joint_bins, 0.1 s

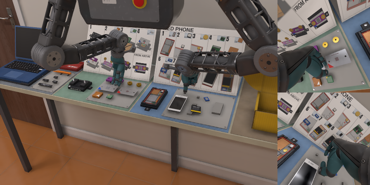R joints -23 47 -56 127 -34 -65 80, 200 -148 49, 0 0 -100, 100 -1 0, 12, tips 17 28 106, 18 66 107, 6 43 74, -10 40 66. L joints -36 15 -19 126 -6 -94 34, 154 192 54, -64 0 -77, -75 -24 62, 15, tips 15 -32 124, 21 -62 126, 4 -62 125, -12 -63 122. Torso joints 519. Camera -881 -403 743, 77 36 -54, 38 -92 -7

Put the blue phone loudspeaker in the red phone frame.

120 121 137 126 125 115 146 33 128 128 128 128 128 128 128 128 128 128 128 128 128 128 128 128 128 128 128 40 128 128 128 128 128 128 128 128 128 128 128 128 128
